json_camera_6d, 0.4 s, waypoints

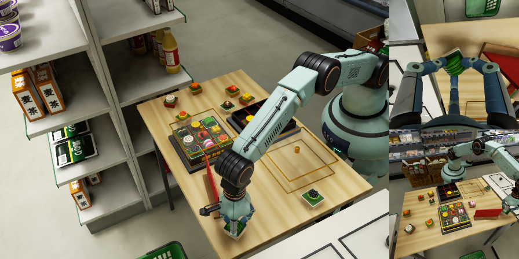R 119 279 980, 9 74 67, 16 -67 72, 34, tips 0 -25 146, 21 12 146, -22 13 146. Base. Camera 927, -10 -73 -67
{"arm": {"position": [0.119, 0.279, 0.980], "rotation": [-0.984, -0.041, 0.174, 0.156, -0.673, 0.723], "gripper": 0.034, "thumb": [0.000, -0.025, 0.146], "index": [0.021, 0.012, 0.146], "middle": [-0.022, 0.013, 0.146]}, "base": [0.000, 0.000, 0.000]}

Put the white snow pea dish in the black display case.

{"arm": {"position": [0.116, 0.203, 0.941], "rotation": [-0.982, -0.051, 0.183, 0.169, -0.672, 0.721], "gripper": 0.019, "thumb": [0.000, -0.020, 0.144], "index": [0.016, 0.010, 0.144], "middle": [-0.016, 0.008, 0.144]}, "base": [0.000, 0.000, 0.000]}
